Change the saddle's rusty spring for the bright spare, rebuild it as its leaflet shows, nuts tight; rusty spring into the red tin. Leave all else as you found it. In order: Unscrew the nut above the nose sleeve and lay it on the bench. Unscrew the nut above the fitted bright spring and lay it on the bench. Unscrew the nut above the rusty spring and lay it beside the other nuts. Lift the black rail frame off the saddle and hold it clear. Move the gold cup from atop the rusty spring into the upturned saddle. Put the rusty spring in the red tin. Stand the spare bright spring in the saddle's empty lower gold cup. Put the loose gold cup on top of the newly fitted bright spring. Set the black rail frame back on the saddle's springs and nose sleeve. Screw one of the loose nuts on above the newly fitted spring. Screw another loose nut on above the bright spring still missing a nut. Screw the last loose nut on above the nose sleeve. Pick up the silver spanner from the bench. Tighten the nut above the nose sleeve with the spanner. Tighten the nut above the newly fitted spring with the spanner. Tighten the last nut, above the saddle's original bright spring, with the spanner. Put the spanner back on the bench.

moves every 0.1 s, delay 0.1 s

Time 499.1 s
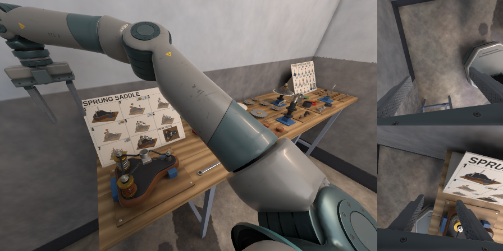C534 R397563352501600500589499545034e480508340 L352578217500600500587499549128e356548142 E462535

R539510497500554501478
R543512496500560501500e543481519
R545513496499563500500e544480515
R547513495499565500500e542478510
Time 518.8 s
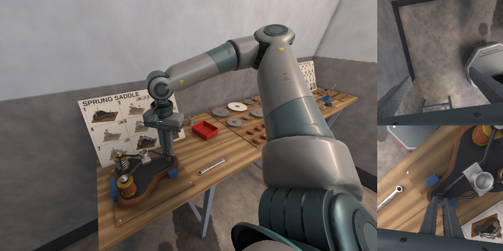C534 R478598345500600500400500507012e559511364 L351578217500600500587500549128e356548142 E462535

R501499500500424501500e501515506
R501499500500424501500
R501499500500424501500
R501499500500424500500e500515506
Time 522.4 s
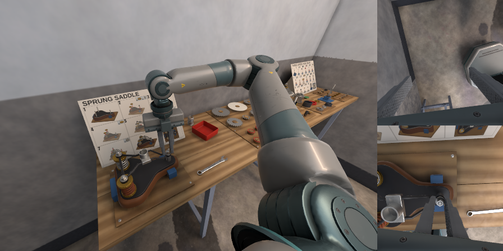C534 R478597345500600500600500501021e559527370 L351578217500600500587500549128e355548142 E462535

R501499499500573500500
R501500500500573500500e501487496
R501499500500573500500
R501499500500572501500
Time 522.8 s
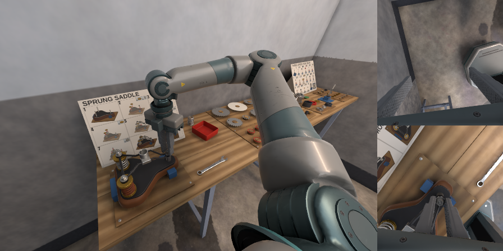C534 R478597345500600499575499434021e559523369 L351578217500600500587500549128e355548142 E462535

R501499500501572500500e500489497
R501500499500572500500
R501499499500573500500e498485495
R501499500500573500500
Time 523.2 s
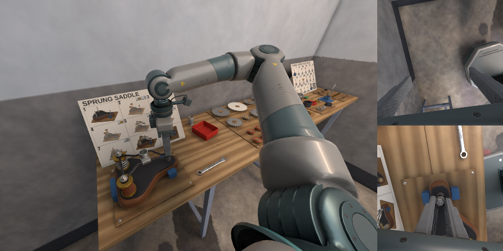C534 R478598345500600500502500400021e559520368 L351578217500600500587500549128e355548142 E462535

R501499500501573500500e498483494
R502499500500573500500
R501499500500573500500
R502499500500558500500
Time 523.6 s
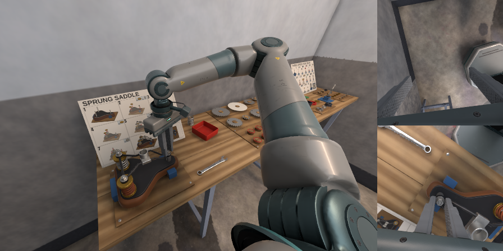C534 R478597345500600500420500440021e559515366 L351578217500600500587500549128e355548142 E462535

R501499500501535500500e498492497
R501500499501515500500
hold
hold
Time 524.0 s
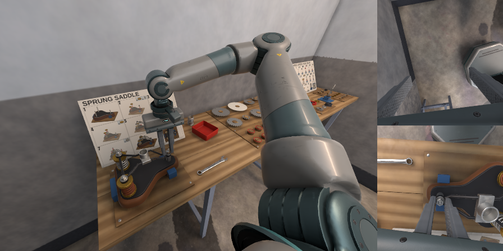C534 R478597345500600500409500458021e559513365 L351578217500600500587500549128e355548142 E462535

hold
R502499500500500500479
hold
hold
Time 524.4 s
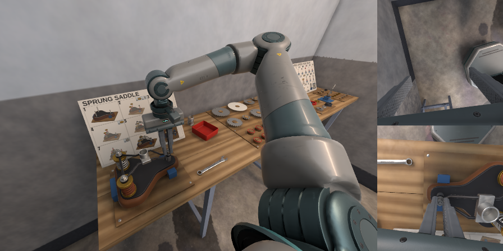C534 R478597345500600500409500458012e559513365 L351578217500600500587500549128e355548142 E462535

hold
R501499500500494501500
R501499500500474501500
R501499500499452500500e501511505
R501499500499436500500
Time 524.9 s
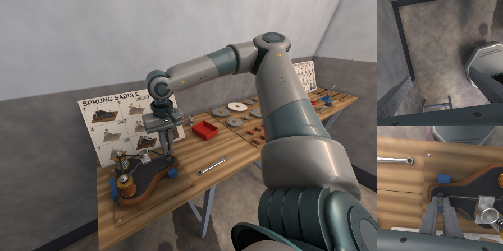C534 R478597345500600500416500445012e559515366 L351578217500600500587500549128e356548142 E462535

R501499500500430500500e499512505
R501499500500428500500
R501499500500428500500
R501499500500428500500e500513505
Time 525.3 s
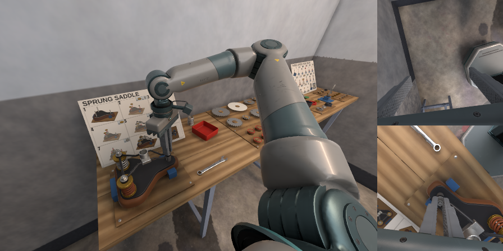C534 R478597345500600500481500402012e559519367 L351578217500600500587500549128e355548142 E462535

R501499500500428500500
R501499500500427500500e500511504
R501499500500427500500
R501499500500427500500e499511504
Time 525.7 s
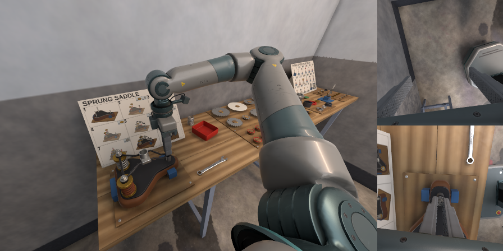C534 R478597345500600500568500426012e559523369 L351578217500600500587500549128e356548142 E462535

R501499500500428500500
R501499500500428500500e499509503
R501498500500428500500
R502498500500428500500
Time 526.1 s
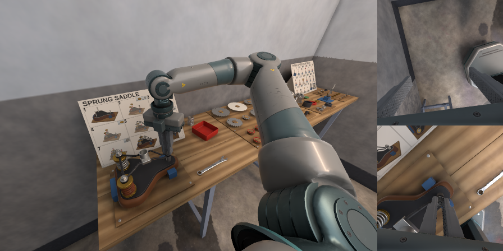C534 R478597345500600500599500490012e559527370 L351578217500600500587500549128e355549142 E462535

R502498500500427500500e498511503
R502497500500427500500
R502497500500433500500
R501498499500453500500
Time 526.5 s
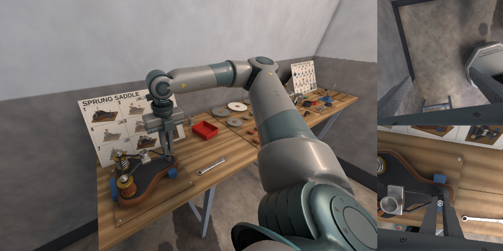C534 R478597345500600500574500567012e559531371 L351578217500600500587500549128e356548142 E462535

hold
hold
hold
hold
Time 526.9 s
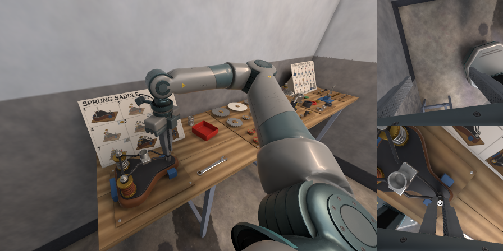C534 R478597345500600500550500586012e559532371 L351578217500600500587500549128e356548142 E462535

R502498500
R501494500500501500500e500494499
R501488501500505500500
R500479504500518500500
R499474509500533500500
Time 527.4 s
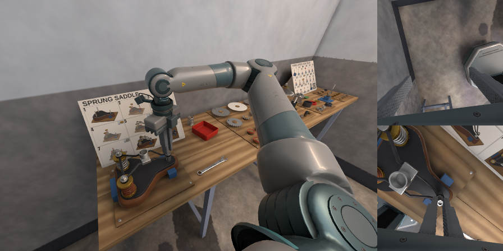C534 R478595345500600500553500585012e559529371 L351578217500600500587500549128e356548141 E462535

R497473520500548500500e501484495
R495480530500557500500e500485495
R493495537500563500500e500491497
R493511538500565500500e498499500
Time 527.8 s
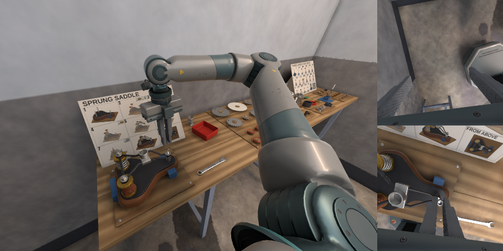C534 R477587352500600499589500546012e560524369 L351578217500600500587500549128e355548142 E462535

R494526533501565500500e497507503
R495536527501565500500e497511504
R497542519501566500500e496513504
R498545514501566501500e497514504
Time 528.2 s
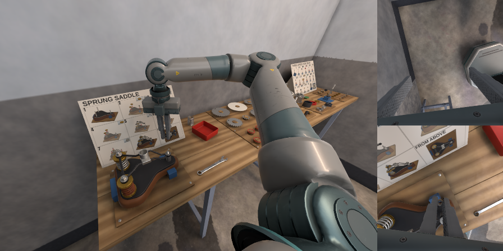C534 R474596363501600499596499472012e558527370 L351578217500600500587500549128e356549141 E462535

R499547509501566501500e496514504
R500547506501564501500
R500542503501558500500
R501535501500549500500
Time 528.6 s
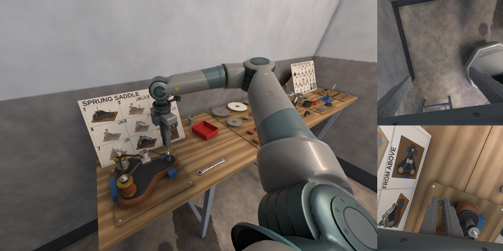C534 R474613366500600500544500410012e557532372 L351577217500600500587500549128e355548141 E462535

R501526500500533501500
R501518500500518501500
hold
R501503500
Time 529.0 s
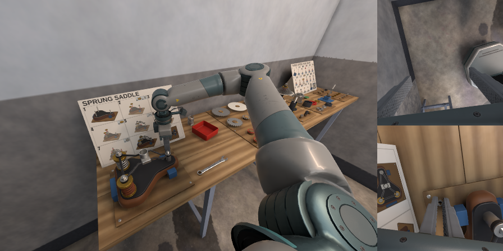C534 R473620366500600500516500401012e557535372 L351577217500600500587500549128e355548141 E462535

hold
hold
R501500500500500500514
hold
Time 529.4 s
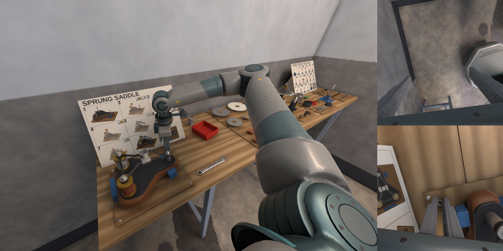C534 R474620366500600500516500401012e557535372 L351577217500600500587500549128e356548142 E462535

hold
R501499499
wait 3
R501492500500502500500
R501483500500506500500
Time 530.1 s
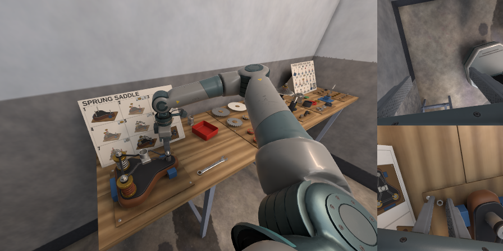C534 R474620366500600500516500401026e557535372 L351577217500600500587500549128e356548142 E462535

R500466499500521500500e500481496
R498451497500537500500e499471493
R493439494500551500500e494463491
R488434489500558500500e488459489
